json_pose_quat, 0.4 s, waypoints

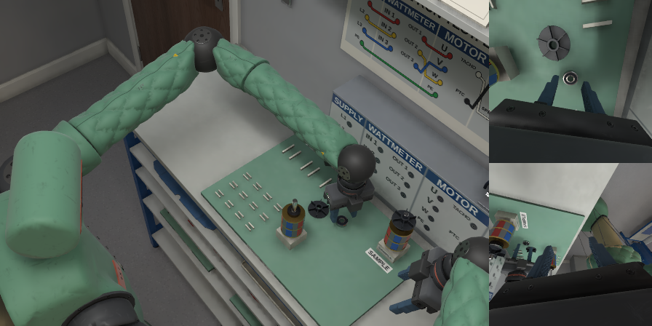R 618 -424 211, -27 37 -89, -81 -59 0, 68. L 719 -145 50, 0 0 -100, 97 -25 0, 44. Camera 94 -678 1246, 33 53 -78, 85 -53 0
{"right": {"position": [0.618, -0.424, 0.211], "rotation": [0.105, -0.866, 0.442, 0.209], "gripper": 0.068}, "left": {"position": [0.719, -0.145, 0.050], "rotation": [0.000, -0.789, -0.614, 0.002], "gripper": 0.044}}

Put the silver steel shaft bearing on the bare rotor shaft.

{"left": {"position": [0.719, -0.145, 0.025], "rotation": [-0.001, -0.789, -0.614, 0.002]}}
